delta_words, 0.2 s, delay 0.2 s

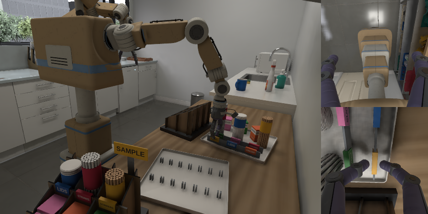R 276 425 846, -1 100 -1, -64 -1 -77, 17, tips 0 -17 146, 0 17 146. L -213 134 1305, 0 100 0, 85 0 -52, 126, tips 0 75 146, 0 -74 147. Base. Camera 1309, 1 32 95, 100 -3 0

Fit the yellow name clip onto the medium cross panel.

R down 8 tipaway 0 close 5t500504500i500495500 L right 0 tipaway 0 B500500500
